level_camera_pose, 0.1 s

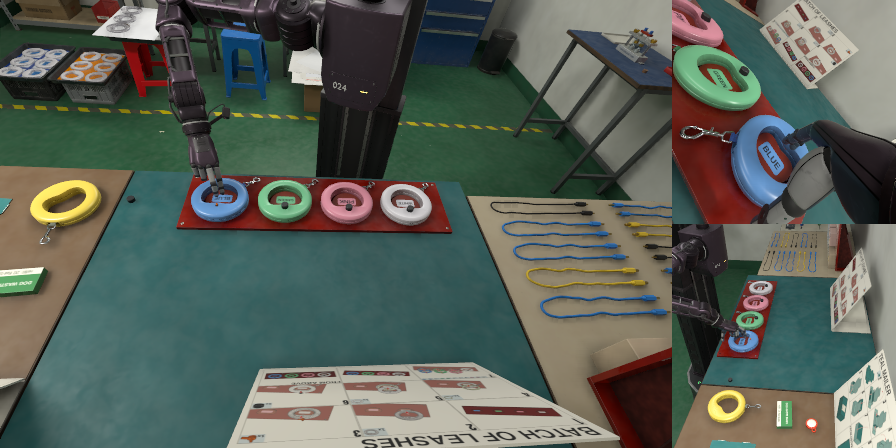R -255 594 611, 1 100 -4, 38 -5 -92, 81, tips 12 -11 103, 20 88 105, 6 90 105, -8 34 56, -18 32 50. Base. Camera 648, 8 77 63, 100 -10 0
R436649403501600496538495408081t500500500i500500500m500500500r500500500l500500500 B500500500

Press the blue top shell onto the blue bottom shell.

R438649399502600495538495408081i500501499l500500499
